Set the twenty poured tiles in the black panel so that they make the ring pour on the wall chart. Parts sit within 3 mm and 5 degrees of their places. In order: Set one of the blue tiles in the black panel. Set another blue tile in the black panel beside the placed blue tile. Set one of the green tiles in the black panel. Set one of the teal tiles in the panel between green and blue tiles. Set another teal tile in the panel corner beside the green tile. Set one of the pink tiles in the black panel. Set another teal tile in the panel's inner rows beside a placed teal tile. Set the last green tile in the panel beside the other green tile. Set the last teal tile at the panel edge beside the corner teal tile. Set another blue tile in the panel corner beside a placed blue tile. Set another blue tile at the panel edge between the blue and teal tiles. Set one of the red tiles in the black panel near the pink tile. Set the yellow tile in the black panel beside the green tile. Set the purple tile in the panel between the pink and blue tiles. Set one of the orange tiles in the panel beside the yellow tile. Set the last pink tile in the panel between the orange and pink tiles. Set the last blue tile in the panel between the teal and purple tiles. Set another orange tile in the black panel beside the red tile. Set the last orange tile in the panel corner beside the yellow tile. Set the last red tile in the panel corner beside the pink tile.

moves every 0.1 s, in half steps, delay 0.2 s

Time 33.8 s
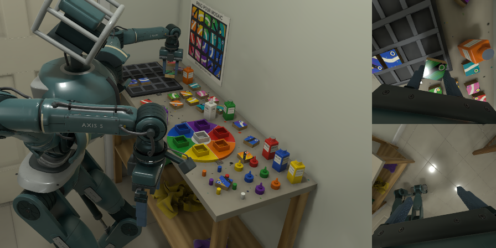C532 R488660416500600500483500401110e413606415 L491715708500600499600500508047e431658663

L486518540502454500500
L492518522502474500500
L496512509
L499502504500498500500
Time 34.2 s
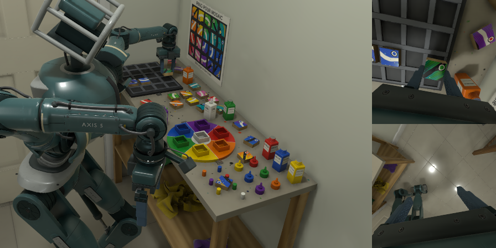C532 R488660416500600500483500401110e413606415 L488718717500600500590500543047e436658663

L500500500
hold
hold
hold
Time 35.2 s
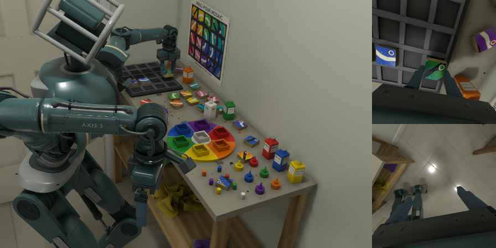C532 R488660416499600500483500401110e413606415 L489721717500600500590500544047e437658663

L500522500
L500518500
L500514500
L500510500
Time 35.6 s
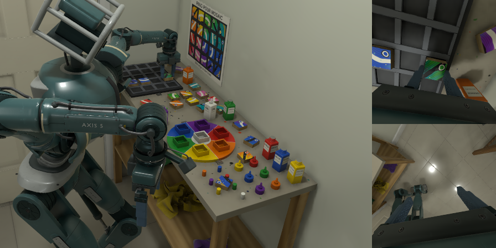C532 R488660416499600500483500401110e413606415 L489725717500600500590500544047e438658663

L500504500500500500510
L500502500500500500506
hold
hold
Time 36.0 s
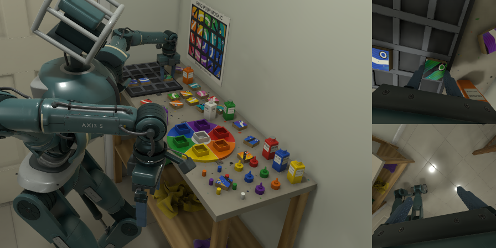C532 R488660416500600500483500401110e413606415 L489726717500600500590500544057e438659663

hold
hold
L500488498
L500474490500500500507
L510466461500498500500
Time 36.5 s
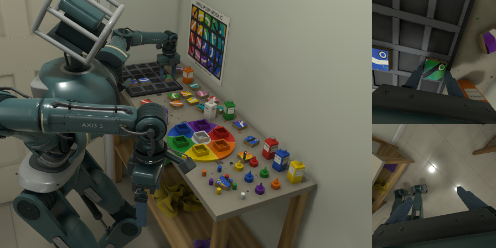C532 R488660416499600500483500401110e413606415 L489726717500600500590500544053e437658663

L525464433500496500500e463500498
L555470423500496500500e496502501
L586480431500494500500e537500502
L610494448500494500500e576496501
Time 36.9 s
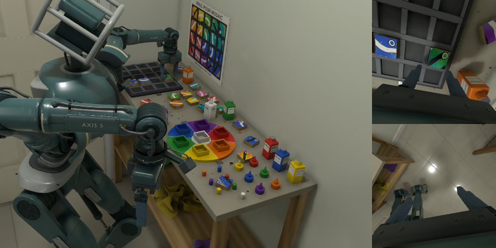C532 R488660416499600500483500401110e413606415 L492719707500600500589500546060e432658663

L612504470498494500500
L602510497498496500500
L582514520500496500500
L553514528
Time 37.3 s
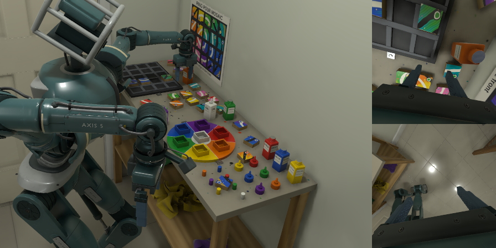C532 R488660416499600500483500401110e413606415 L515718698500600500587501549060e452657662

L526510525
L508506517
L501502506
hold
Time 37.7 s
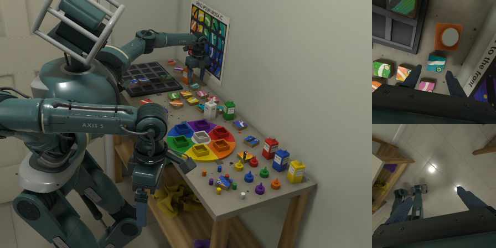C532 R488660416500600500483500401110e413606415 L525720703500600499586501551060e465658659

hold
hold
hold
hold
L498516500
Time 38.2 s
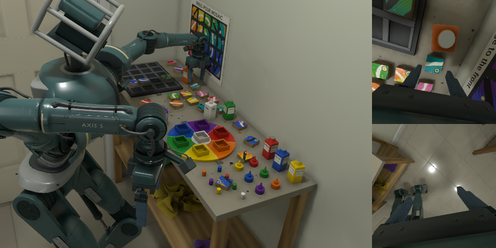C532 R488660416500600500483500401110e413606415 L525720703500600500586500551060e465658659

L498532500
L498536502500498500500
L500530500
L500520500
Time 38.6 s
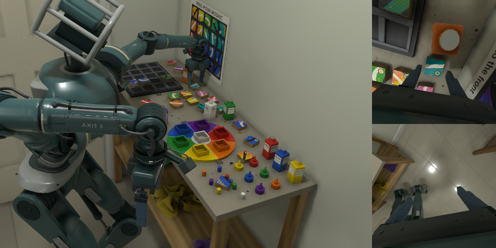C532 R488660416499600500483500401110e413606415 L524725703500600500586500551060e466659658

L500512500500500500480
hold
hold
hold
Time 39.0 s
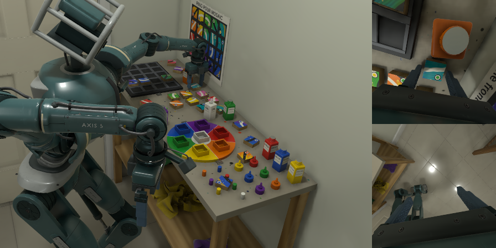C532 R488660416499600500483500401110e413606415 L525729703500600500586500551051e466659658

hold
hold
L500500500500500500492
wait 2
L500486500
L497470496
L481456477500502500500
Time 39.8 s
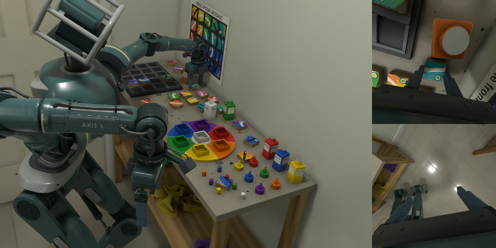C532 R488660416499600500483500401110e413606415 L525728703500600500586500551047e466659658

L463450459
L430454459500502500500
L402464471498504500500e376502514
L383476490498506500500e374510504
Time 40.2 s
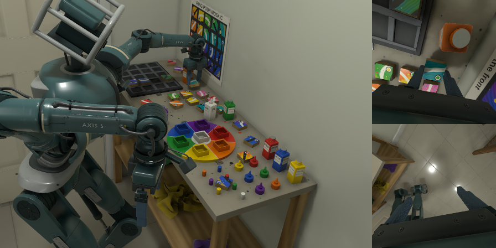C532 R488660416499600500483500401110e413606415 L519719698500600501586500550047e450657663

L378486505498506500500e385510495
L378498521498506500500e395506487
L385504534e413504483
L404512547500504502500e444504487
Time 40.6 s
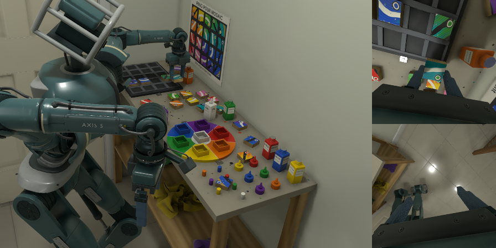C532 R488660416499600500483500401110e413606415 L494715697500600500588499547047e424659662

L428518554500504502500e474504493
L459518547
L483514536
L498508519
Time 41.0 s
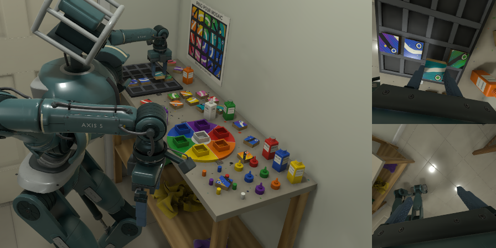C532 R488660416500600500483500401110e413606415 L476718707500600500590500544047e417660660

L501502506
hold
hold
L500500500
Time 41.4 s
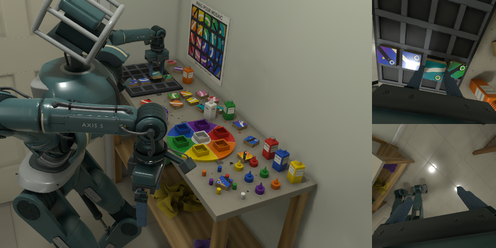C532 R488660416499600500483500401110e413606415 L475719710500600500590500544047e418660661

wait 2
L500512502
L500524502
L500528502
L500524500
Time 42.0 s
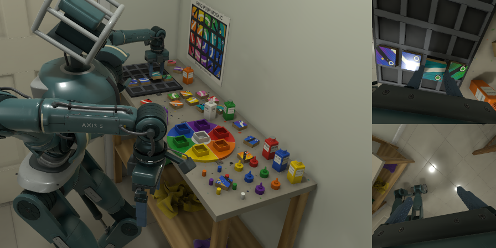C532 R488660416499600500483500401110e413606415 L475722710500600500590500544047e419660661

L500518500
L500514500
L500508500
L500504500500500500510
